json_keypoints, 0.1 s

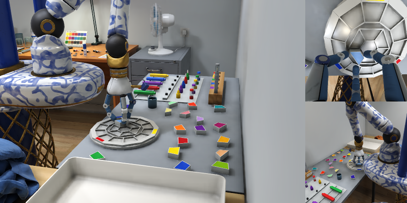R 334 -37 823, 3 -4 -100, -47 -88 2, 41, tips 0 -28 146, 26 15 147, -25 13 146. Base. Camera 695 -976 1253, -24 91 -35, 97 25 -1
{"arm": {"points": [329.9, -31.3, 942.9, 348.0, -9.7, 822.3, 319.2, -63.7, 823.8], "thumb": [0.0, -28.4, 146.2], "index": [25.6, 14.5, 146.8], "middle": [-24.5, 13.4, 146.1]}, "base": [0.0, 0.0, 0.000]}

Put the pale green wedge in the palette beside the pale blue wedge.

{"arm": {"points": [335.6, -21.2, 964.3, 355.7, 2.4, 843.6, 322.7, -55.9, 845.3], "thumb": [0.0, -31.0, 147.2], "index": [27.2, 15.6, 146.9], "middle": [-27.0, 15.0, 147.1]}}
